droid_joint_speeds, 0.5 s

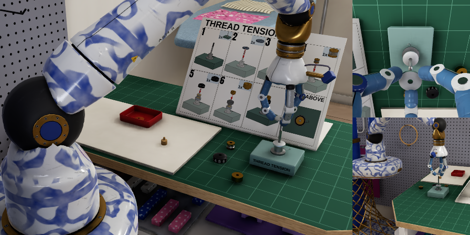R joints 36 47 26 73 -21 64 -158, 589 -204 124, 0 0 -100, -87 50 0, 25, tips 0 -22 146, 18 9 146, -18 10 146. Torso joints 444. Base. Camera -348 -438 551, 80 43 -42, 49 -87 2

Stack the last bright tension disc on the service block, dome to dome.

[0.00, 0.03, -0.01, 0.00, -0.01, -0.03, -0.01, 0.93, 0.000, 0.000, 0.000, 0.000, 0.000, 0.000, 0.000, 0.000, 0.000, 0.000, 0.000, 0.000, 0.000]
